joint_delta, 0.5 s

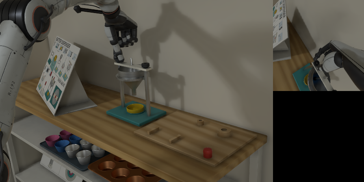R joints -46 35 56 -13 61 -23, 578 580 232, 0 0 -100, 63 78 0, 0, tips 4 51 177, 38 79 178, 10 63 100, -14 58 89, -31 58 80. Torso joints 490. Camera 171 -675 539, 33 88 -33, 92 -37 -8

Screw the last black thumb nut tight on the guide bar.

R499499501496500506500t519509497i490491495m500500500r500500500l500500500
